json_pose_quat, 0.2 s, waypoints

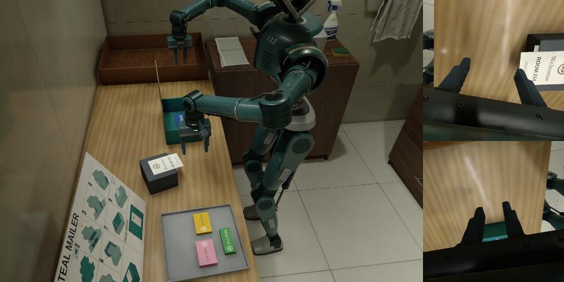R 448 -277 182, 0 0 -100, -100 -7 0, 30. L 433 296 126, 0 4 -100, 100 6 0, 72. Base. Camera 505 1235 986, -10 -75 -66, -99 13 1
{"right": {"position": [0.448, -0.277, 0.182], "rotation": [0.000, 0.732, -0.681, -0.003], "gripper": 0.030}, "left": {"position": [0.433, 0.296, 0.126], "rotation": [0.012, -0.687, -0.727, -0.015], "gripper": 0.072}, "base": [0.000, 0.000, 0.000]}

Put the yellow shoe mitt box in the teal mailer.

{"right": {"position": [0.449, -0.277, 0.183], "rotation": [0.001, 0.733, -0.681, -0.002]}, "left": {"position": [0.429, 0.365, 0.125], "rotation": [0.010, -0.687, -0.727, -0.012]}}
